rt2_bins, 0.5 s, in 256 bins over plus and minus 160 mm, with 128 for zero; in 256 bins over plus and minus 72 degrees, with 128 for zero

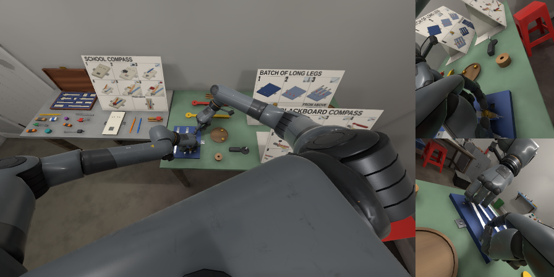R 518 -178 22, -2 15 -99, -12 98 16, 0, tips 35 77 94, 30 110 121, 6 40 65, -13 38 59. L 422 -65 25, 0 1 -100, -5 100 1, 4, tips 17 -31 106, 25 -58 108, 6 -44 72, -13 -40 64. Base. Head -24 61. Camera 110 -26 696, 44 -19 -88, -40 -92 0

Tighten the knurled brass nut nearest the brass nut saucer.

0 128 128 128 128 128 128 255 128 128 128 128 129 127 128 128 128 128 128 128 125 124 128 128 128 135 255 128 128 128 128 129 128 128 128 125 128 128 125 128 128 128 128 128
